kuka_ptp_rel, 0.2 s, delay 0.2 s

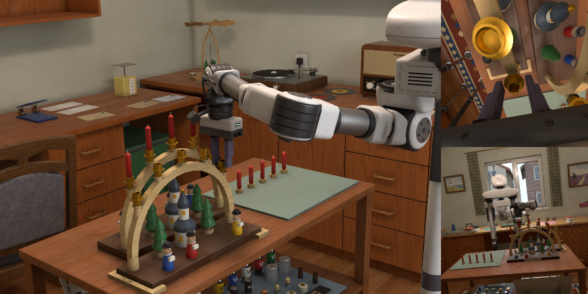R joints -72 103 82 111 75 93 61, 677 121 203, 0 0 -100, 98 -18 0, 34. Torso joints 635. Base. Camera -143 1484 706, 50 -82 -28, -86 -51 -3

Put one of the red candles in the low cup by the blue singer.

PTP_REL {A1 1.32, A2 1.46, A3 -1.59, A4 -0.20, A5 -1.94, A6 0.96, A7 -1.65}
GRIP(27.0)
